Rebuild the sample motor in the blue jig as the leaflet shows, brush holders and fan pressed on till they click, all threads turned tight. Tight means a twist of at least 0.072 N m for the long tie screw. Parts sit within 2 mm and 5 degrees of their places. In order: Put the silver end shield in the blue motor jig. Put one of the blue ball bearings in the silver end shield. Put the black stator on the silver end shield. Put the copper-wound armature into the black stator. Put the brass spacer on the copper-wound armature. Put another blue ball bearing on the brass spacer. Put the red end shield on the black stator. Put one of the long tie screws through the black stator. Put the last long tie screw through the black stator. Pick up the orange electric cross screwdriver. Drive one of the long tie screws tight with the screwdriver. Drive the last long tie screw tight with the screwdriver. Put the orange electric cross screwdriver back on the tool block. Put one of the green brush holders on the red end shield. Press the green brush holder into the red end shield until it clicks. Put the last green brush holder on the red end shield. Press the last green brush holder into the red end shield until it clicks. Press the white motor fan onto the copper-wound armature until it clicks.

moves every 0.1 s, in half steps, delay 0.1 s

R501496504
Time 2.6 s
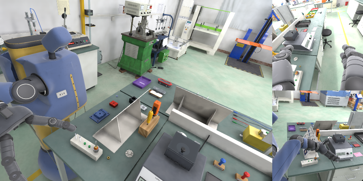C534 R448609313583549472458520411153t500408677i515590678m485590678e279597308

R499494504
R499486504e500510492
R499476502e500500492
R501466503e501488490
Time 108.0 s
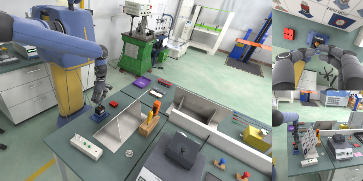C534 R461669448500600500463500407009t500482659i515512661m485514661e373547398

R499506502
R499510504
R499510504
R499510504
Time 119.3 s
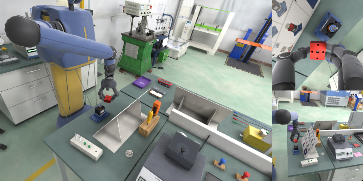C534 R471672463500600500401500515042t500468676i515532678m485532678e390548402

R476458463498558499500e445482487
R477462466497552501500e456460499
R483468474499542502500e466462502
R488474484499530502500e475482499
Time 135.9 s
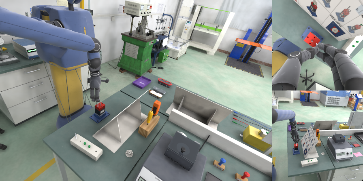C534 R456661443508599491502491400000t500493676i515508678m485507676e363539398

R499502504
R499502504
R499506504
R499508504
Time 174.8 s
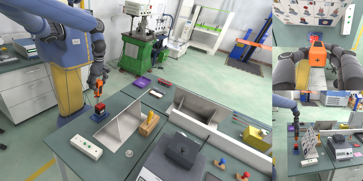C534 R459633442500600499443500418036t500471676i515528678m485529677e360513410

hold
hold
hold
hold
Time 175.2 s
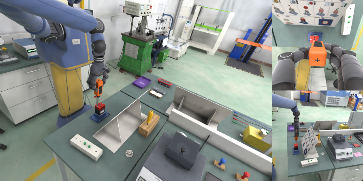C534 R459634442500600499443499418036t500471676i515528678m485529677e361513410

hold
R499506502
hold
hold
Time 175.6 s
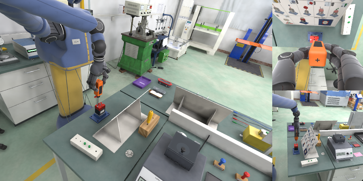C534 R459634442500600499443500418036t500471676i515528678m485529677e361513410

R497506503
hold
hold
hold
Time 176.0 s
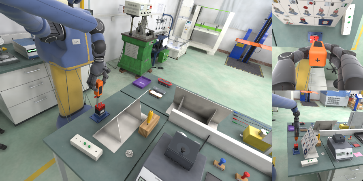C534 R459634442500600499443500418036t500471676i515528678m485529677e361513410

hold
R499506504
hold
hold
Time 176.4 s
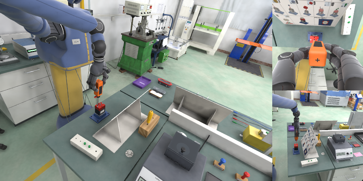C534 R459634442500600499443500418036t500471676i515528678m485529677e361513410

hold
hold
hold
hold
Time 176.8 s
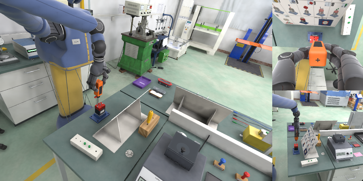C534 R459634442500600499444500417036t500471676i515528678m485530677e361513410

hold
hold
R499506504
hold
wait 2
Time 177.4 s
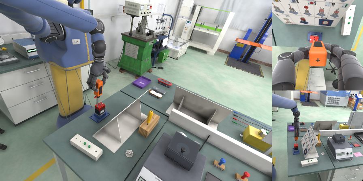C534 R459634442500600499445499417036t500471676i515528678m485530677e361513410

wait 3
R497504503500500500500
R497502503500494500500
R499500504500494500500
R499496504500494500500
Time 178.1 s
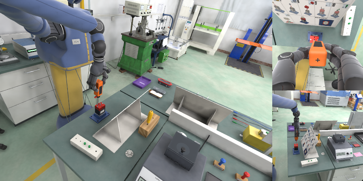C534 R459634442500600499448500415036t500471676i515529678m485529677e360513410

R499490504
R499482504
R499470504
R501458504498502499500
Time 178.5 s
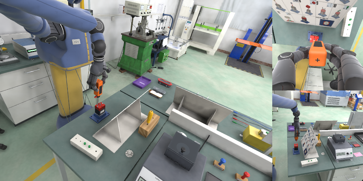C534 R459632442500600500449500414036t500471676i515528678m485529677e359512411

R510436503498514499500
R524412503499526502500e503462524
R547398502499534502500e523454534
R568396503499536502500e544454539
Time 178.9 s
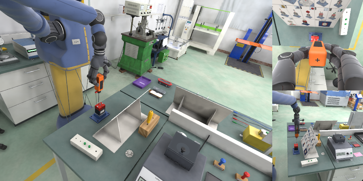C534 R461621442501600499441500419036t500471676i515528678m485529677e359508414

R586404500500538500500e561460540
R595414498498540499500e575464542
R603424499498540499500e586472546
R608432498498538499500e596480549
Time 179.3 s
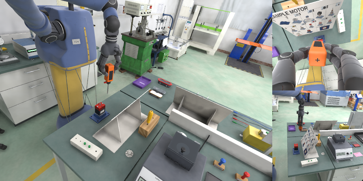C534 R480599441500600499419499441036t500471676i515528678m485529677e375496425

R613442500498538499500e603486551
R618452499498538499500e609494553
R621462500498540499500e617504555
R624474499498540499500e619510560
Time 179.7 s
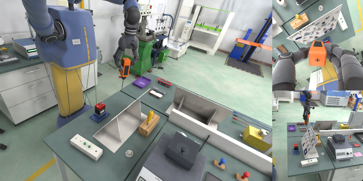C534 R505588440499600499406499466036t500471676i515528678m485529677e398494437

R622488498496538499500e619506575
R620502498496536499500e618516579
R618520499497538497500e616528578
R614540498497538497500e618550566
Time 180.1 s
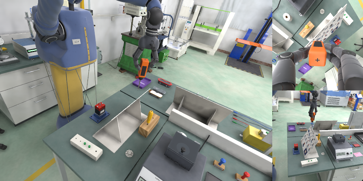C534 R527587440499600499400499490036t500471676i515528678m485529677e417495450

R604560497497538497500e612574545
R591580497497540497500e600580536
R574598498496540499500e579582523
R557606499496538499500e566588504
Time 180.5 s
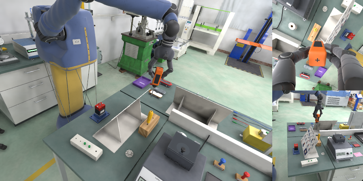C534 R550599439499600499402499519036t500471676i515528678m485529677e440508462

R540614500497538497500e550594480
R525620500499538497500e537594470
R513614500499536497500e525584466
R506598502499530497500e518572470
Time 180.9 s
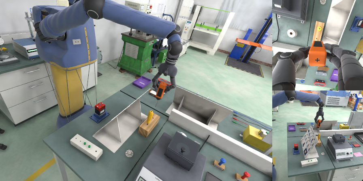C534 R561626439499600499412499548036t500471676i515528678m485529677e451528458

R501570503499518497500
R498542506
R497516503
hold
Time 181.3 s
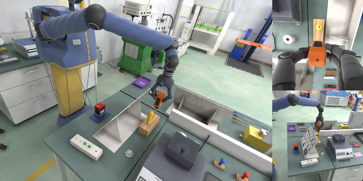C534 R561640438499600498418501558036t500471676i515528678m485529677e452535454

R497496503500500500500
hold
hold
hold
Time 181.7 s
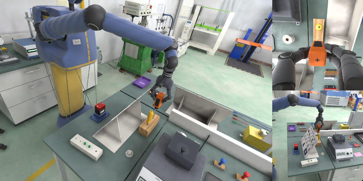C534 R561640438499600498418501558036t500471676i515528678m485529677e452535454

hold
R497496503
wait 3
R501510511
R502526515498498499500
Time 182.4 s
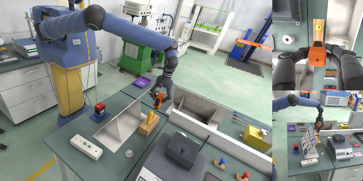C534 R561640438499600498418501558036t500471676i515528678m485529677e452535454

R502544513498496499500
R500552506
R499558504
R497556503
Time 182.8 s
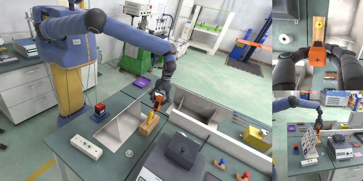C534 R562651440500600497417501556036t500471676i515528678m485529677e453541452

R497542503
R499528504
R499512504
hold
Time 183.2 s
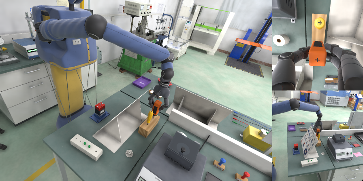C534 R562660440500600498417501556036t500471676i515528678m485529677e453546451

hold
R499498504t500520494i500481494m500483495
Rt500507498i500493498m500494498
Rt500499500i500501500m500501500
R499500502t500498500i500502500m500502500
Rt500498500i500503500m500503500
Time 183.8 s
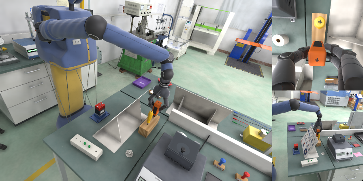C534 R562660440500600497417501556038t500469676i515529678m485530677e453546450

Rt500497500i500504500m500504500
R497498503t500492500i500509500m500508501
Ri500507500m500506501
hold
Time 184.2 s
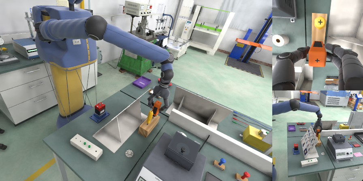C534 R562661440500600498417501556051t500463676i515536678m485536678e453546450

hold
hold
hold
R501474503
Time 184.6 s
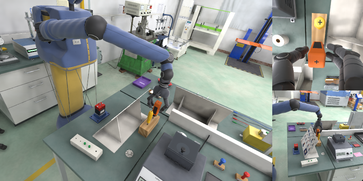C534 R561661440500600498417501556056t500460676i515539678m485538678e453546450

R502448501
R501424503
R499416504
R499410504
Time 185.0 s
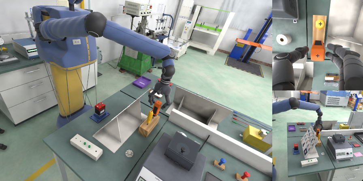C534 R562650440500600497417501556056t500460676i515539678m485538678e452539453

R501412503e506462533
R499424502
R499438502
R499464504
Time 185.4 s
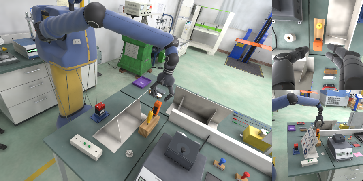C534 R562633440500600497417502556056t500460676i515539678m485538678e451530457

R499486504
hold
hold
Rm500501500
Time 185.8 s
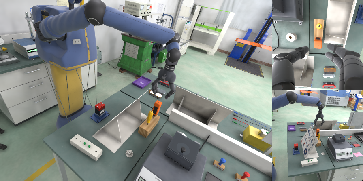C534 R562630440500600498417501556056t500460676i515539678m485538678e452529458

Rt500492503i500507502m500508502
Rt500476505i500521504m500521504
Rt500459503i500538503m500538503
Rt500458497i500539499m500539499
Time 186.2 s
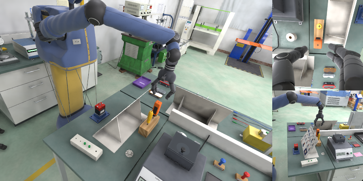C534 R562630440500600497417501556086t500444681i515552681m485552681e452529458

Rt500474496
Rt500487496i500517496m500517496
Rt500494498
hold
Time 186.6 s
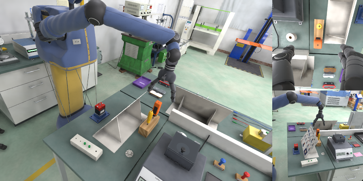C534 R562630440500600498417501556153t500410677i515588679m485588679e452529458

R493498502t500503500i500497500m500497500
R471498497498496499500t500513500i500488500m500488500
R444498493495492496500
R410496486494488494500t500510499i500490499m500490499
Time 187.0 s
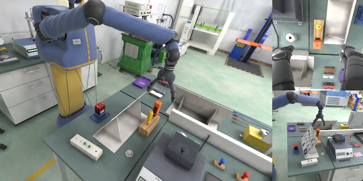C534 R559631439500600496416502555143t500416677i515582679m485581679e445526452

R388498484492486493500t500507499i500490499m500490499
R376500480489484495500t500507500i500489500m500489500e388462417
R375504478489482495500t500506500i500489500m500488500e389468427
R376506476490482497500t500507500i500488500m500488500e389476432
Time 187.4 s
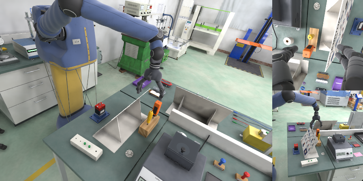C534 R539631435506599490412510547123t500425676i515570678m485570678e427519437

R375510471490482497500t500507500i500489500m500488500e390484436
R377510466489482496500t500508500i500488500m500488500e390488443
R377514464489482496500t500508500i500488500m500488500e389494446
R380514460488482498500t500509500i500488497m500488496e392500449
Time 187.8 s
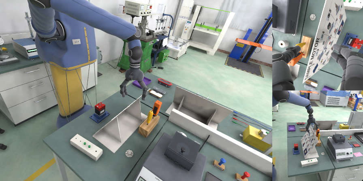C534 R513633428511598482407517533100t500434677i515557678m485556678e401513423

R383518457488482498500t500509500i500488491m500488490e393506454
R385524453488484498500t500510500i500487485m500487484e392514456
R386528448488484498500t500509500i500488485m500488486e390520457
R392532443485484500500t500511494i500489491m500489492e391526460
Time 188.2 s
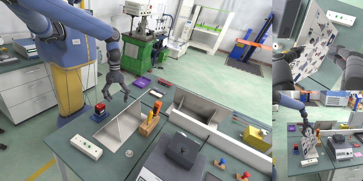C534 R488638418517595476404522519072t500445677i515540669m485539668e377513414

R397538440485484500500t500512488i500490496m500490497e395538461
R403548440485484500500t500512484i500489499m500488499e397548461
R408554438486484498500t500512488i500494500m500494500e398556464
R416568440485484500500t500509493i500495500m500495500e406564466
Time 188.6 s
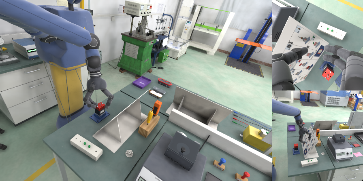C534 R464648403522592468403524503040t500462663i515525660m485523660e348523404

R426578443484484499500t500507498i500496500m500497500e418572468
R440592452484484499500t500506500e438576470
R453600462484484499500t500505500e453580470
R469596478485486500500t500507500e465594470
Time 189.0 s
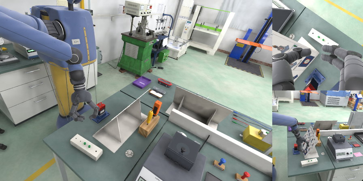C534 R450666391527588461404525489026t500472659i515520660m485520660e335538398

R484578491488490498500t500506500e471600472
R492544498t500501500e476570482
R497512501t500501498i500498499m500498499e488534492
Rt500502500i500499500m500501500e494510498
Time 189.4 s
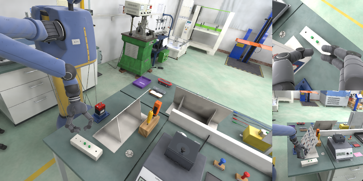C534 R446680388529585457405524482021t500477659i515520660m485520660e332551394

Rt500503499i500498499m500499499
Rt500502501i500501501m500501501
Ri500501500
hold
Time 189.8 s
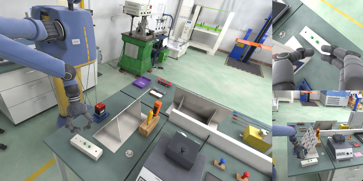C534 R446679388530585457405524482018t500479658i515519660m485519660e332550394

R501498503
hold
hold
R501496503
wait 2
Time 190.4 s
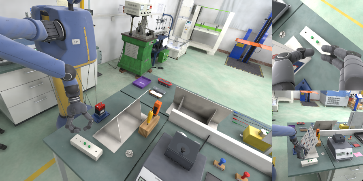C534 R447680388530585457405524482018t500479659i515520660m485520661e332551394

R509504490512498510500e502524494
R517514478525498520500e516544488
R523524465538498527500e536556486
R526530464543498530500e559548487
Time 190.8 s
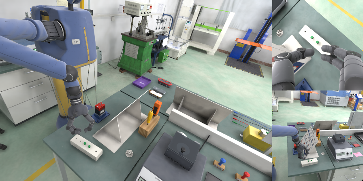C534 R449682385522592468403517483018t500479659i515520660m485520661e336557392

R522536469545498531500e579550489
R519540479543500530500e597548493
R509538490528500519500
R504530499510500507500
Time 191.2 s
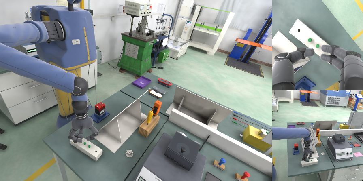C534 R453690380503600495401502485018t500479659i515520660m485520661e349564391

R497516503
hold
hold
hold
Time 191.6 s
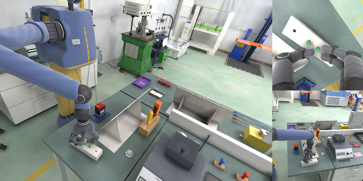C534 R453695379500600500401500485018t500479659i515520660m485520661e353567391

R501500503t500503500i500497501m500496500
Rt500505500i500495501m500494500
R499498502i500495500
Rt500504500i500494500m500494500
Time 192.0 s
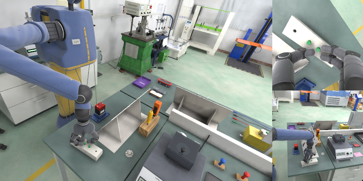C534 R453695379500600500401500485011t500483659i515516661m485516661e353567391

Rt500503500i500494500m500494500
Rt500503500i500495500m500494500
Rt500499499i500499499m500498499
Rt500501498i500498498
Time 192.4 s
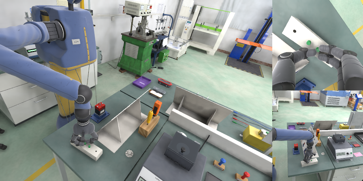C534 R453695379500600500401500485003t500485659i515512661m485509661e353567391

Rm500500499
Rt500503499i500497498m500499499
Rt500502500i500497499
hold
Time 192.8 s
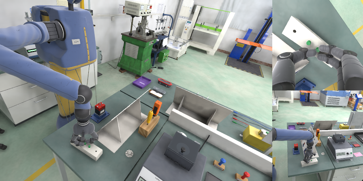C534 R453695379500600500401500485003t500486658i515512660m485509659e353567391

hold
Ri500496498
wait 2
R499478504
R498458506
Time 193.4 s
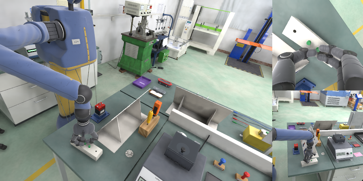C534 R453694379500600500401500485002t500486658i515512661m485509659e353566391

R496442513498496499500
R490436531500492500500
R482432557500490500500
R474434584500490500500e469472505
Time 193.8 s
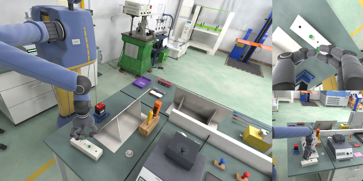C534 R452683383501600500402500482002t500486658i515512661m485509659e350563391

R470442602499488502500
R471448612501486503500
R478456617503486503500
R483460620503486503500e505480504
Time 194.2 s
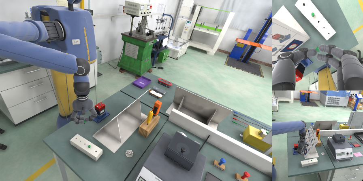C534 R445671407501600499404500472002t500486658i515512661m485509659e342556392

R495466624501486503500e523474505
R505468623501486503500e542470507
R522474622501486503500e567450515
R538480619504488501500e584446520
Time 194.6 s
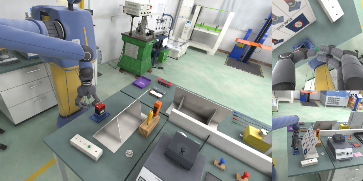C534 R446665432500600498407499462002t500486658i515512661m485509659e351548394

R553494607504488501500e597466520
R554512588502488501500
R535536555502492501500
R512550523
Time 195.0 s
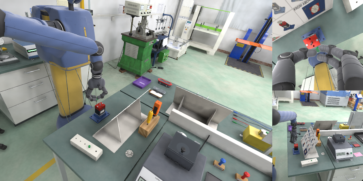C534 R456667450499600499410499455002t500486658i515512661m485509659e370544398

R499536504
R497512501
hold
hold
